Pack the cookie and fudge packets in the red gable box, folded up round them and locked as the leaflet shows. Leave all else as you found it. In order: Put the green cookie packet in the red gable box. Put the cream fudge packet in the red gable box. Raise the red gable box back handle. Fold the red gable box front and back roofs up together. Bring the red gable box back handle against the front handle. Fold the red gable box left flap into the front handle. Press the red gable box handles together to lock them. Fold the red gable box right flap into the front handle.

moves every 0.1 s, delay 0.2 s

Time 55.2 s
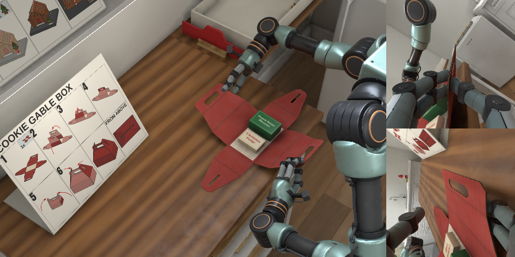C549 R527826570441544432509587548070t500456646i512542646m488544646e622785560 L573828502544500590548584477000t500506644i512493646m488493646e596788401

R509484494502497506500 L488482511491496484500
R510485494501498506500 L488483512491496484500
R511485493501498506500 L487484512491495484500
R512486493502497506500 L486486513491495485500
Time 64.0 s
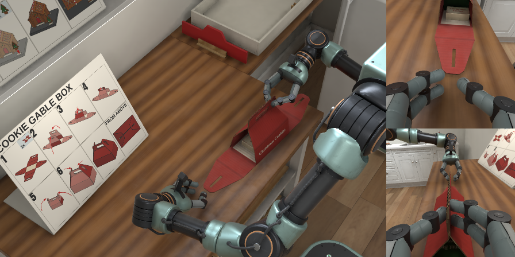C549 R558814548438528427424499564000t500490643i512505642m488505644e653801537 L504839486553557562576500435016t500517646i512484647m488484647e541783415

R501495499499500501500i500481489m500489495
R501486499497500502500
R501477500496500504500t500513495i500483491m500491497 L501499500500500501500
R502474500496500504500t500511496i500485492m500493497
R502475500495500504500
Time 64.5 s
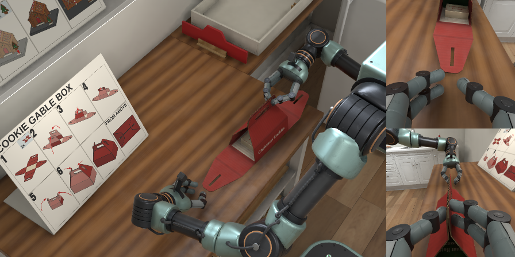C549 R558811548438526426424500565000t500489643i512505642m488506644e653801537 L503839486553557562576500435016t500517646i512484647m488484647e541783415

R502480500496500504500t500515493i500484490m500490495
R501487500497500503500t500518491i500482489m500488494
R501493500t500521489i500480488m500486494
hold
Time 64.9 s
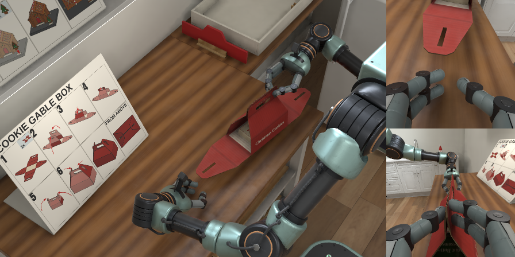C549 R558802548436518425424499565001t500488645i512504643m488507645e653801538 L504839486553558562576500435016t500517646i512484647m488484647e541783414

Rt500521489i500479487
hold
R502499500
hold
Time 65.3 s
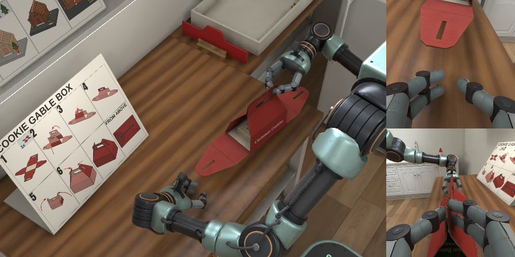C549 R558801548436517425424500565000t500488644i512504643m488506645e653801538 L503839486553558562576500435016t500517646i512484647m488484647e541783414

R502499501
hold
R502499501
hold
Ri500478486
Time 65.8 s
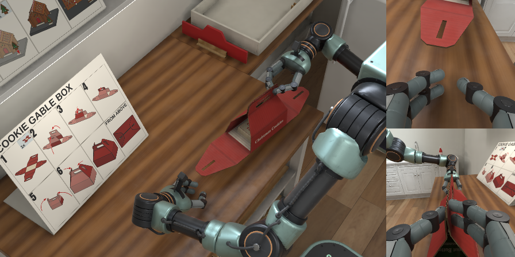C549 R558801548436517425424500565000t500488644i512504643m488506645e654801539 L504839486553558562576500435016t500517646i512484647m488484647e541783414

hold
L503499501
L504499504
L507500509500501500500
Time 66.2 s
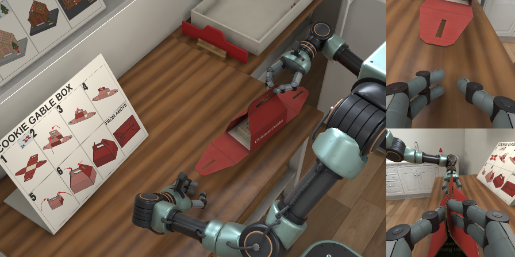C549 R558801548436517425424500565000t500488644i512503642m488506645e654801539 L504839486553558562576500435016t500517646i512484647m488484647e541783414

L511501516
L513501520500501500500
L514501521500501500500
R501502500500500500500 L512501518500501500500
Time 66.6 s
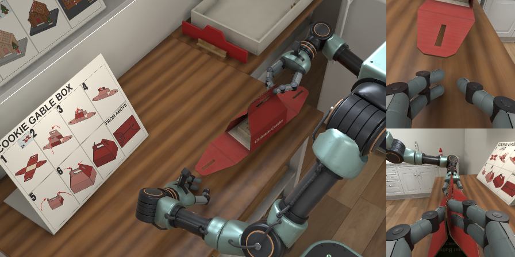C549 R558801548436517425424500565000t500488644i512503642m488506645e654801539 L507840491553557562576500435016t500517646i512484647m488484647e542785416

R501507500501500499500 L508500513500501501500
R501514500503500498500 L505499507
R502521499504500497500t500521490i500478485m500488495
R502525499505500496500 L503495502
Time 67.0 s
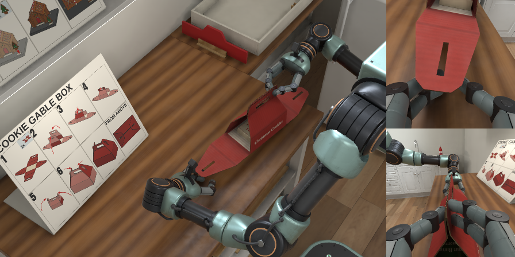C549 R558803548437519425424500565000t500488644i512503642m488506645e653801539 L510841497554558561575501433016t500517646i512484647m488484647e545788420

R502526499505500496500 L506488504
R502523499504500497500 L510479509
R504520498502500498500 L513471513
R505517498 L516468517
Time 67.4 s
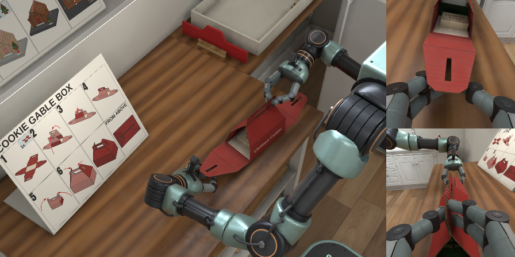C549 R558814548438527427424499564000t500489644i512503642m488506645e653801537 L512838499554558561575500434016t500517646i512484647m488484647e545788420

R505518498t500519490i500478485m500486493 L519470521
R503511500 L522474525
L524479527
R502503501 L526484528
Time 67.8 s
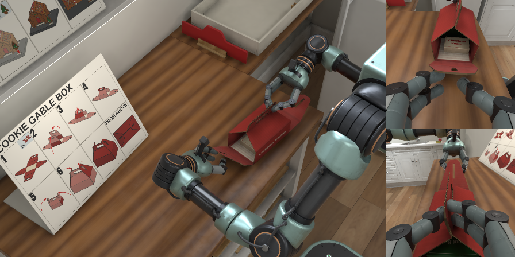C549 R559819547438528427423499564000t500489644i512502642m488506645e654801537 L519825506554558561575501434016t500517646i512484646m488484647e547788418

L527488530
L525493526
L519497520
L512498513
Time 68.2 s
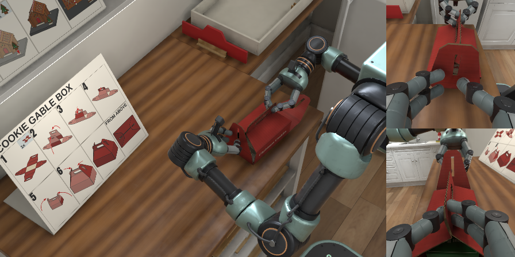C549 R559820547438529427424499564000t500489644i512502642m488506645e654801537 L529820518554558561575501434016t500517646i512484646m488484647e553793425

hold
hold
hold
hold
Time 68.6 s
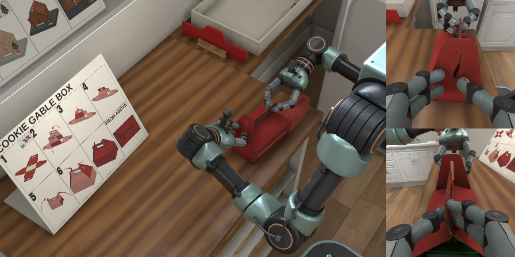C549 R559820547438529427424499564000t500489644i512502642m488506645e654801536 L533819522554558561575501434016t500517646i512484646m488484647e557796431

R502501501497500496500
R502500501495500494500 Li500500501
R501499501494500493500
R501499501494500493500
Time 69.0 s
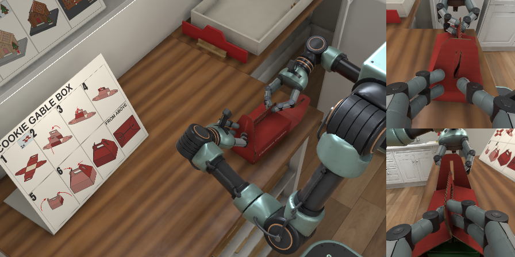C549 R559820547439529426424503564000t500489644i512502642m488506645e653801537 L533819522554558561575501434016t500517646i512484646m488484647e557796431

R502499501495500495500
hold
hold
hold
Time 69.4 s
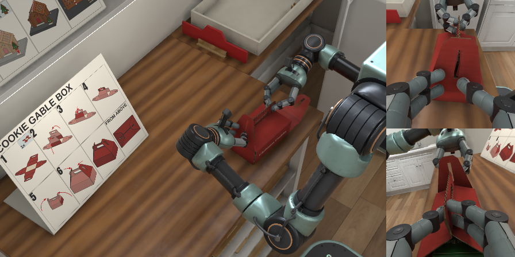C549 R558819548441528424424513564000t500489644i512502642m488506645e652801538 L533819522554558561575501434016t500517646i512484647m488484647e557796431

R502500500499500499500 L504500500500501500500i500500499
R502499501499500498500 L506500501500502500500
R502499501498500498500 L509500502500502500500i500500499
R502499500498500498500 L510501504500502500500
L510502505500502500500
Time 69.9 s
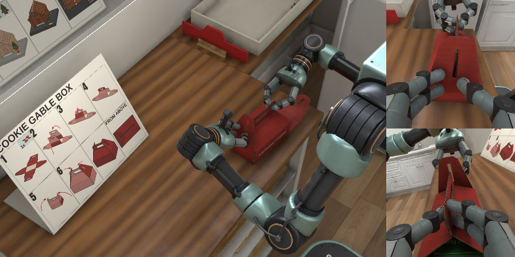C549 R558819548441528424424515564000t500489644i512502642m488506645e652801539 L534820522555558560574500433016t500517646i512484647m488484647e557797431

L509501506
L507501505
L505500503
Li500499501
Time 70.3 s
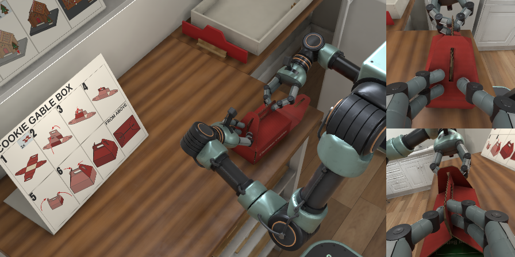C549 R558818548442528423425517563000t500489644i512502642m488506645e651801539 L537820524556558559572500431016t500517646i512484646m488484647e560798434

L503500502
Rt500519491m500487494
hold
L502500501
L498499497
L493500491
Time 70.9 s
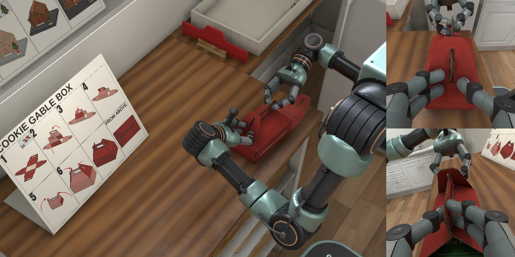C549 R559818548442528423425517563000t500489644i512502642m488506645e652801539 L538820525556558559572500431016t500517645i512484646m488484647e561798435

L485505483499500501500
L480512477498500502500
L485518480497500502500i500501500
L492522488497499502500
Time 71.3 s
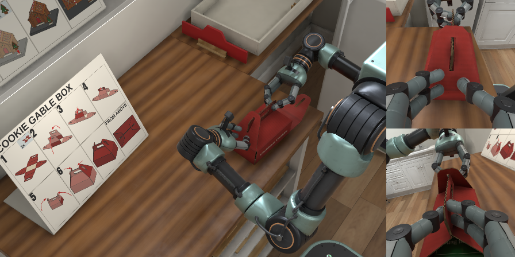C549 R559818548442528423425517563000t500489645i512502642m488506645e651801539 L533822520556559559572500431017t500517646i512483647m488484647e558797431

L498515496498499502500
hold
hold
L501499499
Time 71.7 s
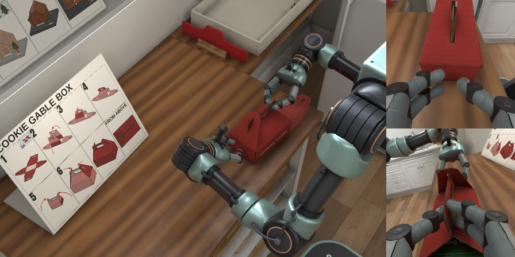C549 R559818548442528423425517563000t500489645i512502642m488506645e652801539 L530829516554562557573500431016t500517646i512484647m488484647e556795428

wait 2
Lt500508500i500491500m500492500
Lt500517500i500483500m500483500
Lt500524500i500476500m500476500
Lt500527500i500472500m500472500
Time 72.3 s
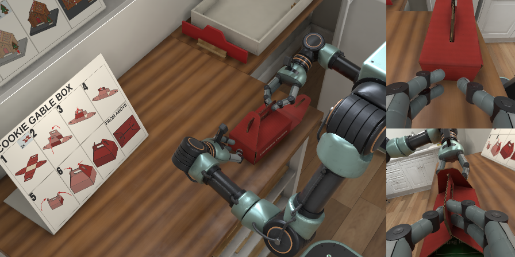C549 R559818548442528423425517563000t500489645i512502642m488506645e651801539 L530829516554562557573500431018t500518646i512483647m488483647e556795428

Lt500528499i500471499m500471499
Lt500528499i500471499m500472499
Lt500525500i500476500m500476500
hold
